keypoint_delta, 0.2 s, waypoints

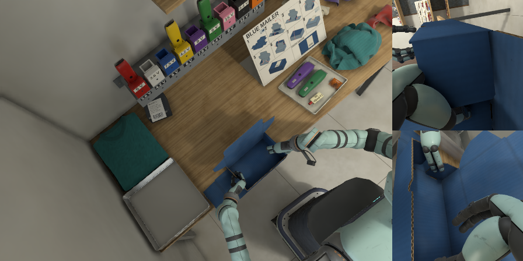R 127 1158 308, -6 99 10, -100 -7 4, 47, tips 12 10 104, 18 69 105, 3 69 105. L -66 1227 225, -33 60 73, -86 13 -50, 0, tips 13 -35 103, 18 -45 106, 1 -45 105. Base. Camera 1268, -18 92 34, 98 19 0

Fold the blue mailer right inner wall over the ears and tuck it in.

R489499500520495452514507482t501498500i500501500m500502500 L499503501501501499501500499t504476487i498520490m502509495
